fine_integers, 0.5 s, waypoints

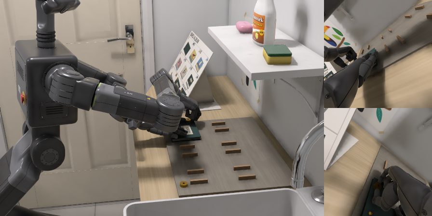R 541 -102 802, 0 0 -100, 91 -41 0, 9, tips 16 30 107, 18 63 108, 6 45 63, -10 42 56, -22 42 51. L 383 -178 769, 21 -5 -98, -95 20 -22, 30, tips 56 -104 74, 26 -144 97, 4 -153 102, -18 -145 97, -40 -123 85. Base. Camera -217 -1505 1560, 38 83 -40, 90 -43 -3
54071,-10182,80217,-26364,-17069,17,885,1618,2997,10677,1762,6309,10823,610,4454,6312,-1010,4217,5632,-2186,4167,5090,38325,-17800,76871,-18856,23224,-2588,2960,5603,-10404,7397,2626,-14378,9658,433,-15350,10175,-1808,-14538,9703,-3992,-12270,8532,0,0,0

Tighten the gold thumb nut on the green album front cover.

54166,-10212,80131,-26343,-17037,18,0,2025,5187,9366,2264,4160,9441,612,4463,6314,-1053,4181,5673,-2124,4087,5140,38026,-17686,75854,-19123,23621,-1822,1451,5602,-10341,7437,2626,-14364,9675,599,-12662,12260,-1809,-14524,9719,-3999,-12242,8576,16,1,3
